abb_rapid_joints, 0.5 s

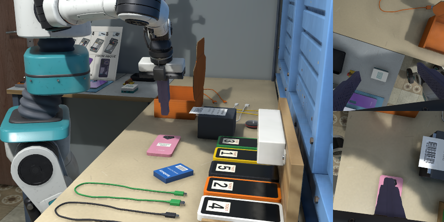R joints 102 60 -115 134 -100 61 11, 352 -175 95, 12 21 -97, 90 -44 1, 0. L joints 135 60 -123 82 -70 100 -162, 466 427 308, 0 0 -100, 0 -100 0, 128. Torso joints 374. Base. Camera 69 -1336 441, 23 93 -28, 97 -24 0
T_ROB_R: MoveAbsJ [101.9,60.0,-115.4,133.7,-99.5,61.3,10.6], vmax, fine, tool0;
T_ROB_R: g_MoveTo 0.0;
T_ROB_L: MoveAbsJ [134.6,59.6,-123.1,82.2,-70.0,99.5,-162.0], vmax, fine, tool0;
T_ROB_L: g_MoveTo 128.0;
Set_torso [373.6];
Set_base [0.0,0.0,0.0];

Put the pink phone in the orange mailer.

T_ROB_R: MoveAbsJ [101.0,70.5,-117.3,135.0,-100.1,61.4,1.2], vmax, fine, tool0;
T_ROB_R: g_MoveTo 67.4;
